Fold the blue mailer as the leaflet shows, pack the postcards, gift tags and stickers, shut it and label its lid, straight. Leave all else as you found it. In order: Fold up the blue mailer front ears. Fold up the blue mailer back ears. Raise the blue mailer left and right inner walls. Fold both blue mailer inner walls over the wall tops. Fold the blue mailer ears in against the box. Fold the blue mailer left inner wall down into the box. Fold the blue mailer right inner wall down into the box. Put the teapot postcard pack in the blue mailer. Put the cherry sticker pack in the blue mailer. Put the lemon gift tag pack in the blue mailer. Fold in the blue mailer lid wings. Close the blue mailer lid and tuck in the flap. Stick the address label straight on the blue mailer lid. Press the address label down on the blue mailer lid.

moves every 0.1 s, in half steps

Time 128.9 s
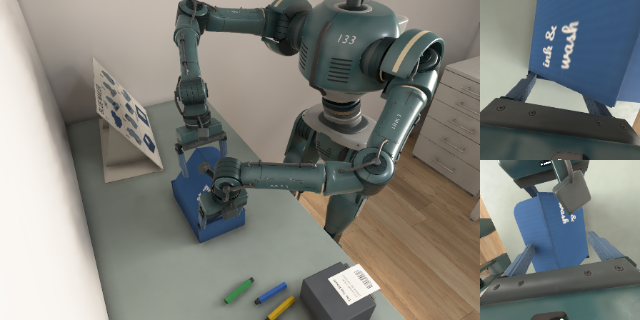C539 R473654430508598485412500453104e462580510 L484679407486596525589501546088e566624391

R513560508498500504500
R508550504496500508486
R504542505493500515500
R502538503490500520485
R501532502488500524500e507482490
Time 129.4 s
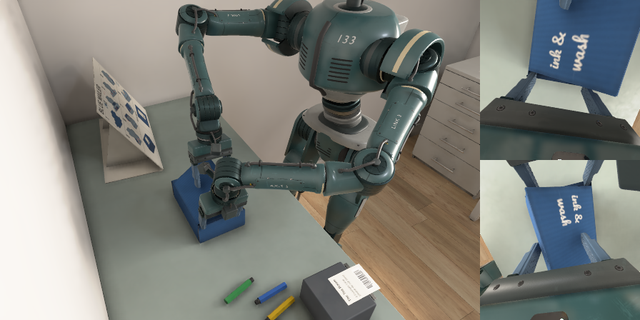C539 R477669432499598480412490454074e462583509 L484679407486596525589501546088e566624391

R500528503486500525494
R502524503488500524500
R504520502490498520500e501510494
R503514500500498503500e494526505
R503510500510500483507
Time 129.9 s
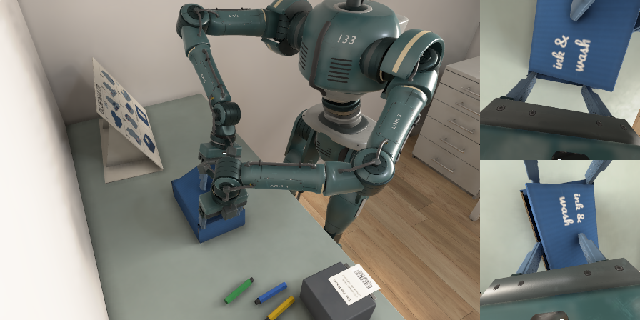C539 R479674433484595472415473455070e463583507 L484679407486596525589501546088e566624391

R508512504516500468500
R509512506520500463510
R512514506520500463500 L502510499500498497500
R511516504516500468500 L502500496
R511518504512500476500 L502486493499498498500
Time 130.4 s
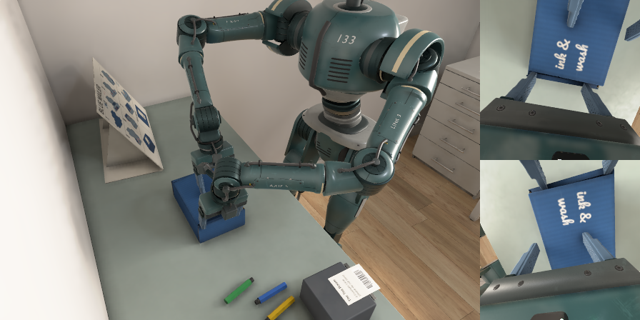C539 R481676434512598487412504453085e462591508 L484679407487596525589500546088e566624391

R508514504508500484500 L509474488499498498488
R506510501506500488500 L538476474500498500500
R504508502504500489500 L571490458500498503480
R504500502502500496500 L590502451494498509500
R503488500500500500496 L598506455486496515484e628498455
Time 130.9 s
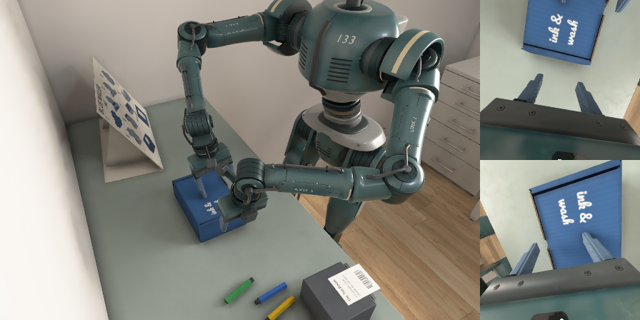C539 R481677434520598491412513454085e462594508 L495675400485596523588502547064e581623383

R500464500498500504500e498472504 L605506460478492524500e649490462
R491448502496500505460e497458510 L611506465473490530483
R457458512497500510460 L613506468467488537500
R422476523497500512460 L612506470465488541493
R419486525497500512460 L597504476469490538500
